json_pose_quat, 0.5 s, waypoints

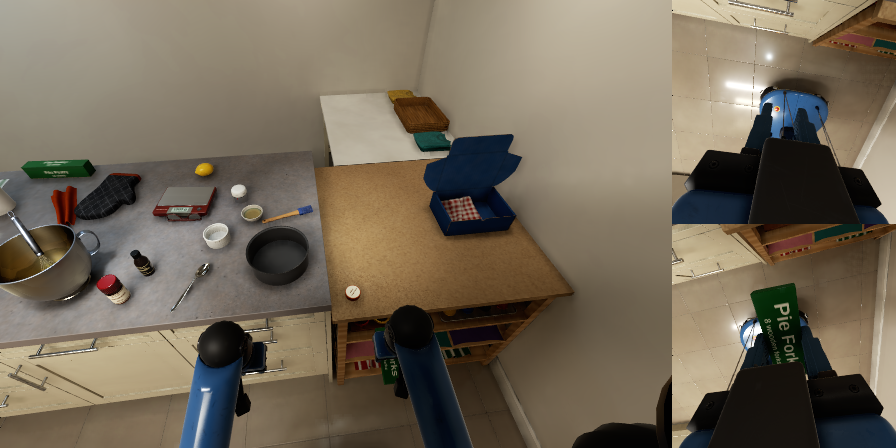R 366 -162 232, 16 1 -99, 0 -100 -1, 44. L 369 160 233, 16 0 -99, 0 -100 0, 31. Base. Head -6 46. Camera 110 -9 954, 69 -7 -72, -10 -99 0
{"right": {"position": [0.366, -0.162, 0.232], "rotation": [0.003, -0.997, 0.002, -0.081], "gripper": 0.044}, "left": {"position": [0.369, 0.160, 0.233], "rotation": [0.001, 0.997, -0.001, 0.082], "gripper": 0.031}, "base": [0.000, 0.000, 0.000], "head": [-0.100, 0.799]}

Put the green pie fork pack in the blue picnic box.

{"right": {"position": [0.366, -0.161, 0.232], "gripper": 0.041}, "left": {"position": [0.369, 0.161, 0.233]}, "base": [0.014, -0.139, 0.005]}
